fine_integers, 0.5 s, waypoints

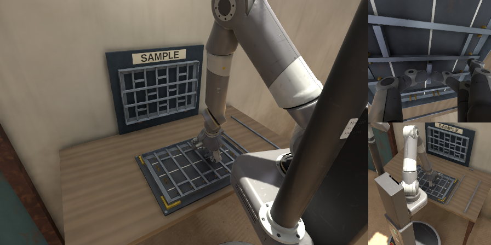R 445 127 36, 29 -11 -95, 91 35 23, 3, tips 0 -15 157, 30 98 175, 0 11 160, -30 107 171. Base. Camera -252 419 680, 83 -19 -53, -21 -98 3
44490,12686,3624,16383,23171,1124,306,0,-1536,15694,3034,9803,17549,0,1100,15955,-3034,10657,17117,0,0,0

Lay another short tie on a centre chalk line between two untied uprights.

44384,12822,2422,16923,23494,1860,0,0,-168,14844,3034,9794,17556,0,-1079,14604,-3034,10649,17123,3,0,2
